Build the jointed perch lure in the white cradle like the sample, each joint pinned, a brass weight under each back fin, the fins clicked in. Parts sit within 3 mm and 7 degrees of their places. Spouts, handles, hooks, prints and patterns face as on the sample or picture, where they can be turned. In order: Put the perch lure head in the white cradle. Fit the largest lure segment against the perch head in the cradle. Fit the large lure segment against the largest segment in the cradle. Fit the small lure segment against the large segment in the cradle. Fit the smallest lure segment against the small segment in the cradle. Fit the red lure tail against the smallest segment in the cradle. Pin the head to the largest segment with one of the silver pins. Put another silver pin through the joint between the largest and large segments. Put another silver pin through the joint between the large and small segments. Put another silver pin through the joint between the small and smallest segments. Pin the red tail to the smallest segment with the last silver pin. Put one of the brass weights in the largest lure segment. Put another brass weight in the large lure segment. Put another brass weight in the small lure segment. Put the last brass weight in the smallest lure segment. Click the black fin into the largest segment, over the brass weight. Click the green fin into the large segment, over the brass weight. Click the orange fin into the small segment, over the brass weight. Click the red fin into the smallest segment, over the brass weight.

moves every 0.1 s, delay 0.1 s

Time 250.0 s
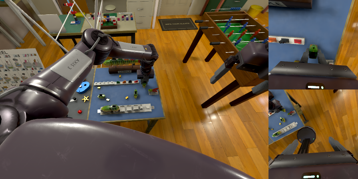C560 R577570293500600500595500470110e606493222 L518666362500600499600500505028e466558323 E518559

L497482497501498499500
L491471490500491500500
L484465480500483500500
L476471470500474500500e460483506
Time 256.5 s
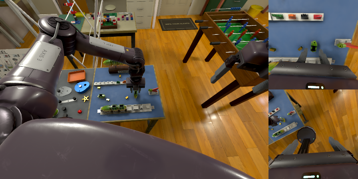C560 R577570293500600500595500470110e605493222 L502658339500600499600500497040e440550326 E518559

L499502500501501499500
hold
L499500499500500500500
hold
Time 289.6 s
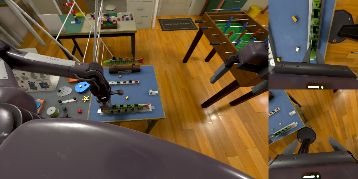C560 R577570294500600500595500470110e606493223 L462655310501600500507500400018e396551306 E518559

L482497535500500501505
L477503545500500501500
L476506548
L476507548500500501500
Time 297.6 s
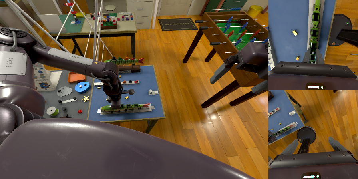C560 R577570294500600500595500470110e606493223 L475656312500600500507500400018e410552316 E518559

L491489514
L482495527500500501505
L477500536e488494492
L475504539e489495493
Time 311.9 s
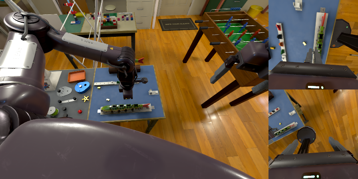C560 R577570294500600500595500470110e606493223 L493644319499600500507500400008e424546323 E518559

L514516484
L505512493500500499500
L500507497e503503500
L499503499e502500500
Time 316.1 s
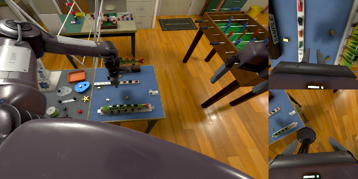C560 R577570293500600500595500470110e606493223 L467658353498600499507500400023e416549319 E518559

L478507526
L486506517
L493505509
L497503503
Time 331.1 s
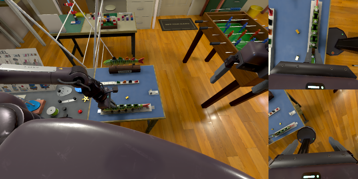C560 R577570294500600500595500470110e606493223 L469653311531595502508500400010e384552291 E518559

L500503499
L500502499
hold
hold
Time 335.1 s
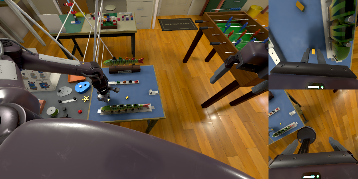C560 R577570294500600500595500470110e606493223 L453671329500600500478500402025e399555309 E518559

L500499498500500500482
hold
hold
hold
hold
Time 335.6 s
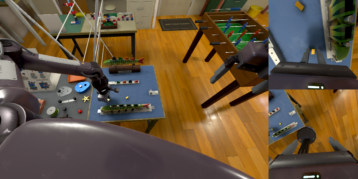C560 R577570294500600500595500470110e606493223 L453671329500600500478500402019e399555309 E518559

hold
hold
hold
L500493499
L502484498
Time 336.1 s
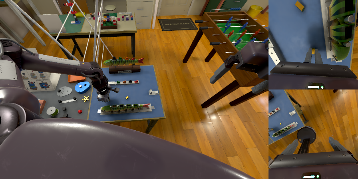C560 R577570294500600500595500470110e606493223 L453671329500600500478500402010e399555308 E518559

L508473495500497500500
L515465490500495500500
L523465483500492500500
L531470478500490500500
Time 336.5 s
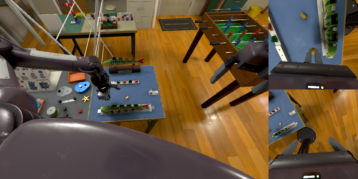C560 R577570294500600500595500470110e606493223 L458659326500600500484500401010e397551307 E518559

L536478476500488501500
L538484475500487501500e530498523
L535492476500489500500e531499521
L528499481500491499500
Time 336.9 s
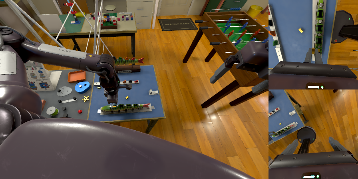C560 R577570294500600500595500470110e606493223 L474650316499600500502500400010e406549314 E518559

L516505488500494499500
L506508493500497500500
L501506497
L500503499
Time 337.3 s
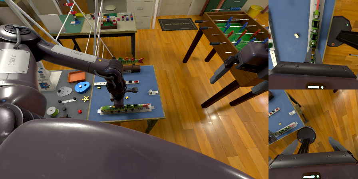C560 R577570294500600500595500470110e606493223 L480652311500600500509500400010e414552318 E518559

hold
hold
hold
L500501500
L501502501
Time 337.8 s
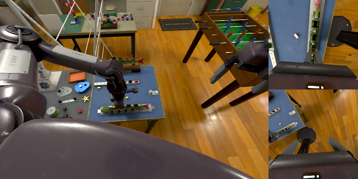C560 R577570294500600500595500470110e606493223 L480653312500600500509500400010e414552319 E518559

L500504500
L500504499
L500505499500499500500
L500506499
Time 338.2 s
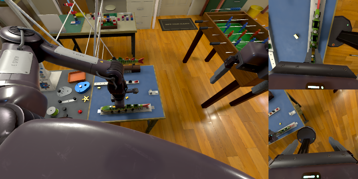C560 R577570294500600500595500470110e606493223 L480655312500600500509500400010e415553319 E518559

hold
hold
hold
L500499500500500500510
L500500499500500500509
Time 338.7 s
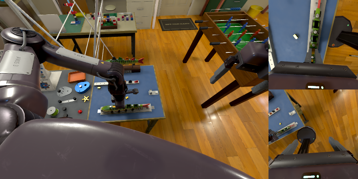C560 R577570294500600500595500470110e606493223 L480656312500600500510500401010e415554319 E518559

L499500499
L499499499
hold
hold
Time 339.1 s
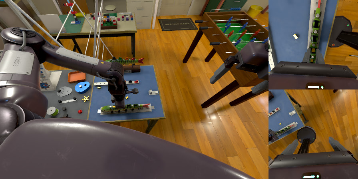C560 R577570294500600500595500470110e606493223 L480656312500600500510500401019e415554319 E518559

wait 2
L499492500
L496486502
L484489513500501500500
L470496526500501500506
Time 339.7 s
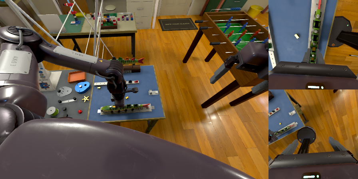C560 R577570294500600500595500470110e606493223 L480653313500600500510500400019e413552318 E518559

L462500532
L460502534500501500500
L460503534
L461504534500501500500e484496487
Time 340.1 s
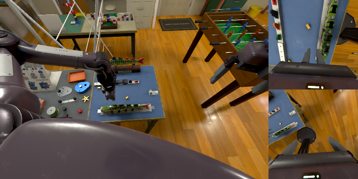C560 R577570294500600500595500470110e606493223 L467653324500600500509500400019e401550310 E518559

L462505533e489496490
L462506533501501500500
L462510533501501500500
L464514531500501500500
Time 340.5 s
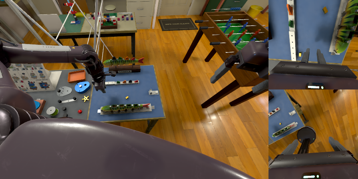C560 R577570294500600500595500470110e606493223 L448655341500600500507500400025e395549305 E518559

L471519525
L479522518
L488518510501501501500
L496513503
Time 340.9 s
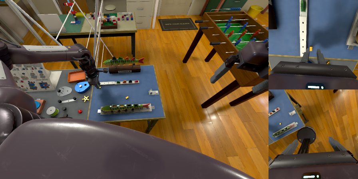C560 R577570294500600500595500470110e606493223 L434663353500600499506499400025e396551305 E518559

L500507499
hold
hold
hold
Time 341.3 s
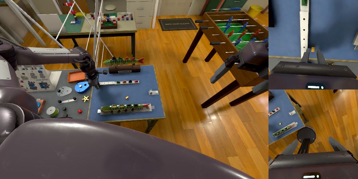C560 R577570293500600500595500470110e606493223 L433667354500600500505500400025e397553306 E518559

hold
L501504500
L501507500
L501507499
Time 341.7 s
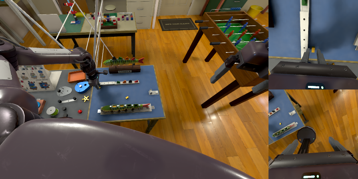C560 R577570294500600500595500470110e606493223 L433668354500600500505500400025e397553307 E518559

L500509499500500500482
hold
hold
L500509499
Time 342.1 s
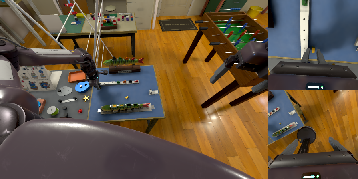C560 R577570294500600500595500470110e606493225 L433669356500600502506502400024e398554309 E518559

hold
hold
hold
hold
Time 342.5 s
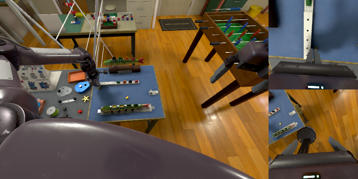C560 R578570294500600500595500470110e606493223 L433669357500600503506503400004e398553307 E518559

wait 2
L501509489
hold
L501506492
L501503494
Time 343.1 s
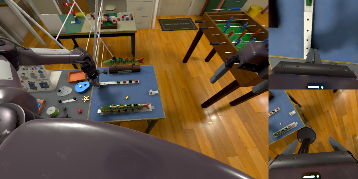C560 R577570294500600500595500470110e606493223 L433669357499600504506504400005e398554307 E518559

L501499495
L500496496497501500512
L500495494
L501496491
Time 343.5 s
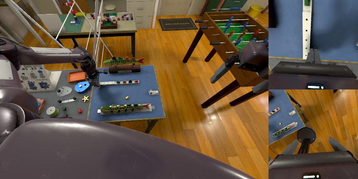C560 R577570293500600500595500470110e606493222 L433668356499600500505500400003e398553307 E518559

L500498493
L500499497
hold
hold
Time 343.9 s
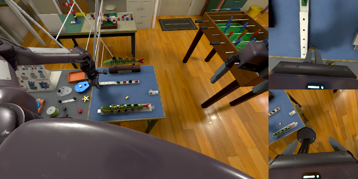C560 R577570294500600500595500470110e606493223 L433667354500600500505500400016e397553307 E518559

hold
hold
L500503499
L501507500
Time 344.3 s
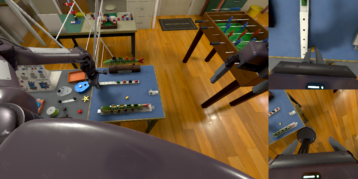C560 R577570293500600500595500470110e606493223 L433667354500600500505500400016e397553306 E518559

L501508500
L501506499
L500503498
L500500499
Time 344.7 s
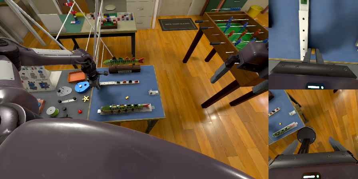C560 R577570294500600500595500470110e606493223 L433671354500600500505500400016e398554308 E518559

hold
L500499499500500500491
hold
hold
hold
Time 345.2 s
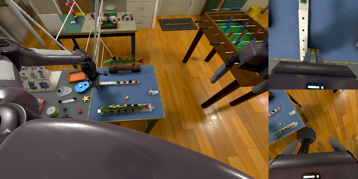C560 R577570293500600500595500470110e606493223 L433671354500600500505500400016e399554308 E518559

hold
hold
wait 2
L501492499
L502483498
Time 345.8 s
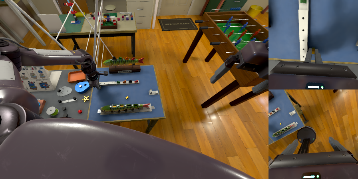C560 R577570293500600500595500470110e606493223 L433671354499600499505499400010e399554308 E518559

L509473493e494488495
L518467486e494486495
L528470479e497489497
L536477473e502494502
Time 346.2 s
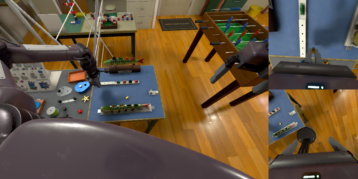C560 R577570293500600500595500470110e606493223 L439659350500600500505500400010e396550305 E518559

L540483470e507496508
L542488470
L542491470500499500500
L541492469
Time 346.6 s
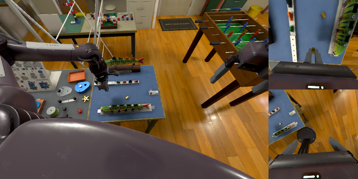C560 R577570294500600500595500470110e606493223 L456652338500600500505500400010e398548307 E518559

L541493469
L542495468
L542497468e535501521
L542498470
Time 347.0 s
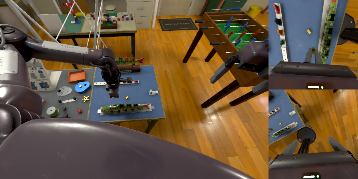C560 R577570294500600500595500470110e606493223 L475650324499600500506500400010e407549315 E518559

L537501473
L530505477
L518508485
L508508493
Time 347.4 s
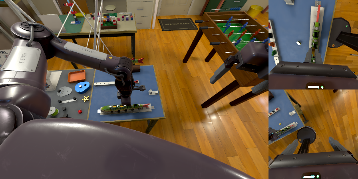C560 R577570294500600500595500470110e606493223 L490651314499600500506500400010e422552322 E518559

L502506497
hold
hold
L500500499
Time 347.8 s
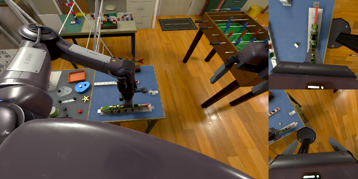C560 R577570293500600500595500470110e606493223 L491654313500600500506500400010e426553323 E518559

hold
hold
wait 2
L499499499
L498499499
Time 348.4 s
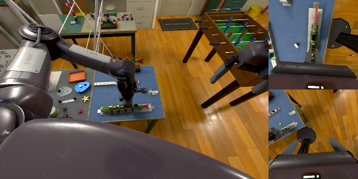C560 R577570294500600500595500470110e606493223 L491654313500600500506500400010e426554323 E518559

hold
hold
hold
L500501500
L501503500
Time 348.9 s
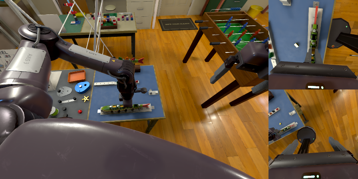C560 R577570294500600500595500470110e606493223 L491654313500600500506500400010e425554323 E518559

L500504500
L500504500
L500505499
L499505499
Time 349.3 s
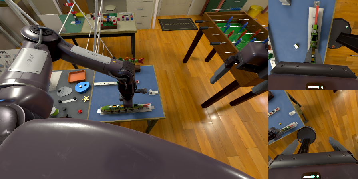C560 R577570294500600500595500470110e606493223 L491656313500600500506500400010e426554323 E518559

L499503499
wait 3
L500500499500500500509
hold
L499499499
